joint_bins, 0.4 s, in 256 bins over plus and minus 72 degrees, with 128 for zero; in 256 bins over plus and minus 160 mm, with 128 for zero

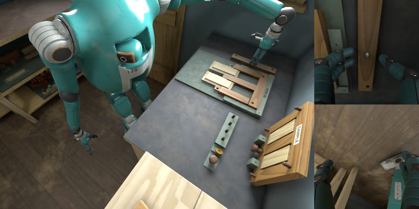R joints -9 7 41 29 -105 30 -72, -34 -403 358, 23 4 -97, -78 61 -16, 126, tips 0 -75 146, 12 74 147, -12 74 147. L joints 68 81 -64 63 96 -81 -85, 491 564 895, -1 0 -100, -14 99 0, 48, tips 0 33 146, 12 -32 146, -12 -32 146. Torso joints 470. Base. Camera 577 -313 1461, -40 39 -83, 71 70 -1

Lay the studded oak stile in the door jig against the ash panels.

128 128 128 128 128 128 128 255 128 128 128 128 128 128 128 128 128 128 128 128 127 128 128 128 96 128 128 128 128 128 128 128 128 128 128 128 128 128
